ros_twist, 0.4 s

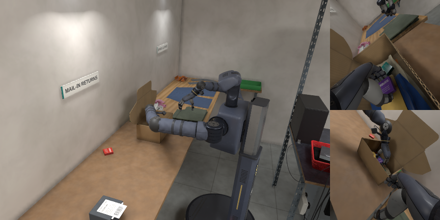R 460 -235 963, 1 1 -100, 78 63 1, 80, tips 15 -1 124, 21 94 125, 3 94 125, -13 95 122, -28 96 107. L 612 -22 851, 0 -1 -100, -28 96 -1, 40, tips 15 -17 125, 21 -72 126, 4 -72 126, -12 -72 121, -28 -68 109. Base. Camera -299 1369 1742, 47 -78 -41, -85 -52 3

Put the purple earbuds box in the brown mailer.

right_twist: {linear: {x: 0.000, y: 0.000, z: 0.000}, angular: {x: 0.00, y: 0.00, z: 0.00}}
right_gripper: {position: 0.080}
right_thumb: {thumb_x: 0.000, thumb_y: 0.000, thumb_z: 0.000}
right_index: {index_x: 0.000, index_y: 0.000, index_z: 0.000}
right_middle: {middle_x: 0.000, middle_y: 0.000, middle_z: 0.000}
right_ring: {ring_x: 0.000, ring_y: 0.000, ring_z: 0.000}
right_little: {little_x: 0.000, little_y: 0.000, little_z: 0.000}
left_twist: {linear: {x: 0.000, y: 0.002, z: -0.008}, angular: {x: -0.01, y: 0.00, z: 0.00}}
left_gripper: {position: 0.025}
left_thumb: {thumb_x: 0.000, thumb_y: 0.000, thumb_z: 0.000}
left_index: {index_x: 0.000, index_y: 0.000, index_z: 0.000}
left_middle: {middle_x: 0.000, middle_y: 0.000, middle_z: 0.000}
left_ring: {ring_x: 0.000, ring_y: 0.000, ring_z: 0.000}
left_little: {little_x: 0.000, little_y: 0.000, little_z: 0.000}
cmd_vel: {linear: {x: 0.000, y: 0.000}, angular: {z: 0.000}}
